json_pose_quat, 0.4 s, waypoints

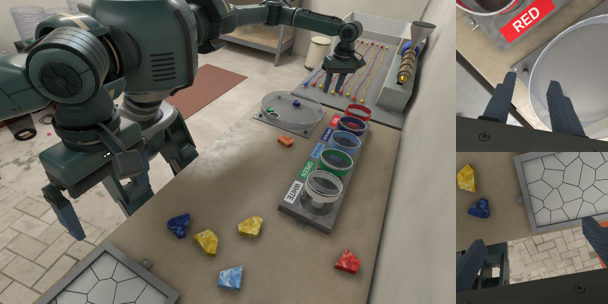R 305 -373 256, 0 0 -100, 1 -100 0, 110. L 428 515 129, 0 0 -100, -75 -66 0, 37. Base. Camera 571 -520 585, -37 68 -64, 85 53 7
{"right": {"position": [0.305, -0.373, 0.256], "rotation": [0.000, -1.000, -0.005, 0.001], "gripper": 0.110}, "left": {"position": [0.428, 0.515, 0.129], "rotation": [0.000, -0.910, 0.414, -0.002], "gripper": 0.037}, "base": [0.000, 0.000, 0.000]}

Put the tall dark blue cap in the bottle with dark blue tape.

{"left": {"position": [0.309, 0.532, 0.056], "rotation": [-0.003, -0.880, 0.475, 0.001]}}
